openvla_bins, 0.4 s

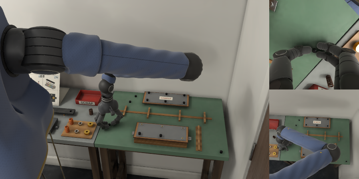R -138 199 1607, 2 82 58, -94 22 -28, 14, tips 0 -19 159, 15 17 160, -15 17 160. Base. Camera 1909, -3 -82 -57

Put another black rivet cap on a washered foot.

128 129 128 128 128 128 14 128 131 128 128 125 128 128 125 128 128 128 128
